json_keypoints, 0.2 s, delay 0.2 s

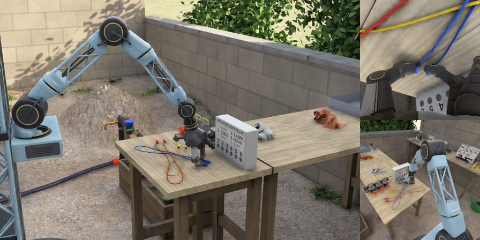R 794 -162 15, 25 -6 -97, 57 81 10, 18, tips 0 -22 158, 30 125 157, 0 19 160, -30 125 157. Camera 84 -1986 883, 30 90 -32, 95 -32 0
{"arm": {"points": [764.3, -155.2, 131.3, 783.7, -177.3, 13.5, 805.3, -146.6, 17.3], "thumb": [0.0, -21.5, 158.2], "index": [30.3, 125.0, 156.5], "middle": [0.0, 19.4, 160.1], "ring": [-30.3, 125.0, 156.5]}}

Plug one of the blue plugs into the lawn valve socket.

{"arm": {"points": [763.9, -154.6, 120.0, 783.3, -176.6, 2.2, 805.0, -145.9, 6.1], "thumb": [0.0, -21.8, 158.2], "index": [30.3, 125.1, 156.4], "middle": [0.0, 19.5, 160.0], "ring": [-30.3, 125.1, 156.4]}}
